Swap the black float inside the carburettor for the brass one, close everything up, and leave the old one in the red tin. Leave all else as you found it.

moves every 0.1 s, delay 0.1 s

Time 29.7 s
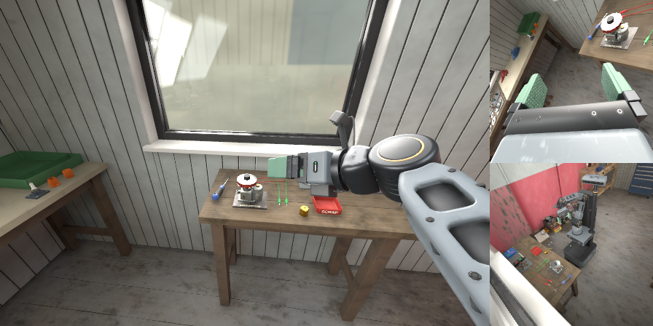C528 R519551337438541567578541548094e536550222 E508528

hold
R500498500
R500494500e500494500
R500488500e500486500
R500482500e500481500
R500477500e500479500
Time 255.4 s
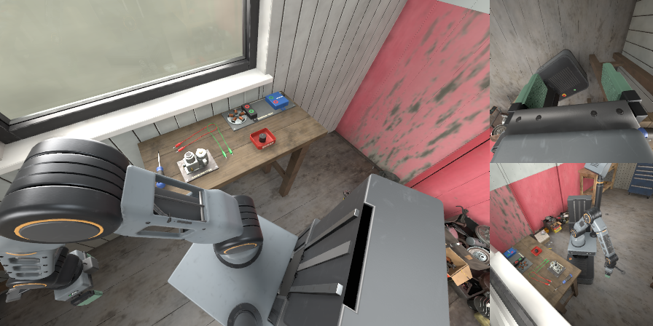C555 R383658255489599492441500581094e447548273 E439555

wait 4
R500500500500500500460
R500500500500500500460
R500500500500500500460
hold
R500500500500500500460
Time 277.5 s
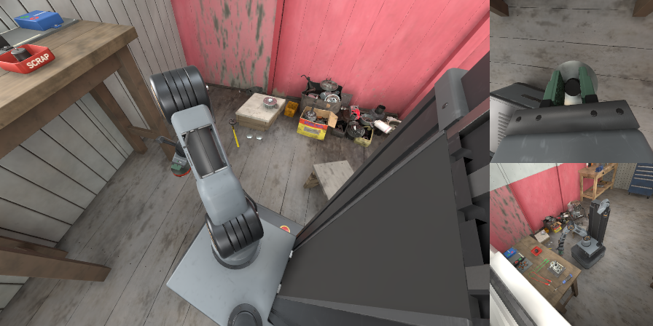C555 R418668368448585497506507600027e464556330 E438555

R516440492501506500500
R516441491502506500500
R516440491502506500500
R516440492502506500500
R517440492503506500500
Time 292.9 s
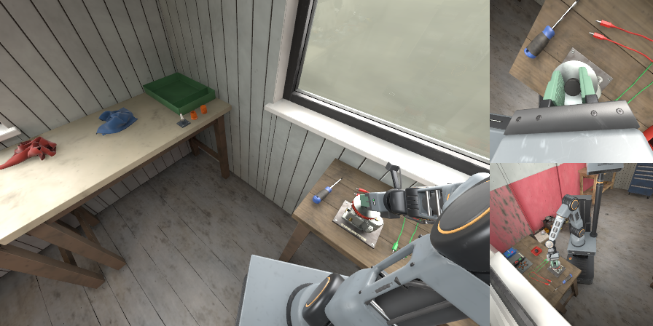C549 R600637329497585553600500506027e554538261 E512549

hold
hold
hold
hold
hold
hold
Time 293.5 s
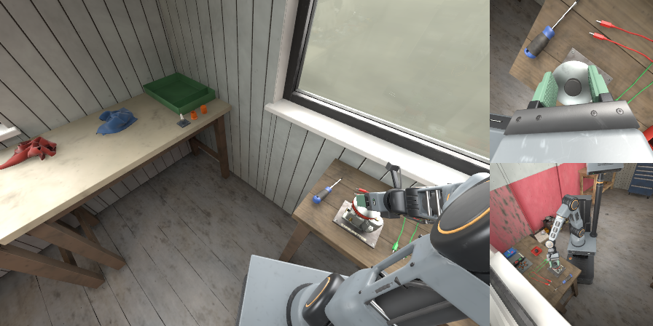C549 R600637329497585553600500506057e554538261 E512549

hold
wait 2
R500494499500500500509
R500487499499500500523
R500478496
R501471492500500500535
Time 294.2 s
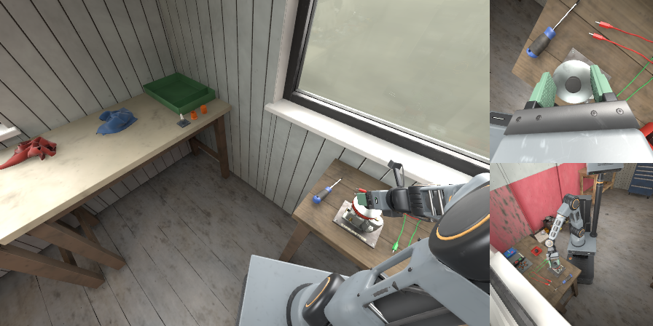C549 R600633328497585552600500506064e552537260 E512549

R501464486
R501461482
R501468482
R501478486
R501490493
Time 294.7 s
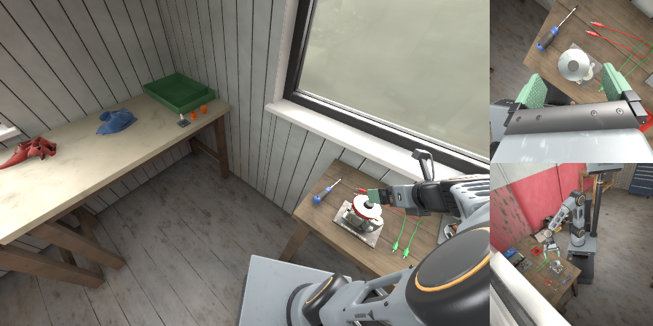C549 R600615320497585552600500506094e540536250 E512549

R501497498
R500500500
hold
hold
hold
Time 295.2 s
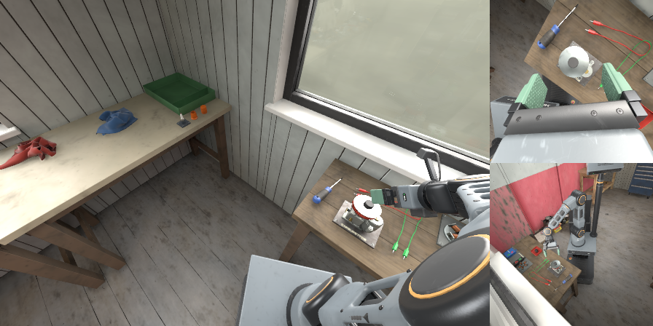C549 R600614319497585552600500506094e538537248 E512549

hold
hold
hold
hold
hold
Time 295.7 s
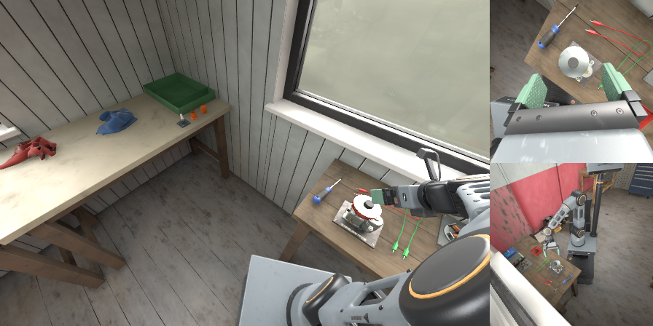C549 R600614319497585552600500506094e538537248 E512549

done
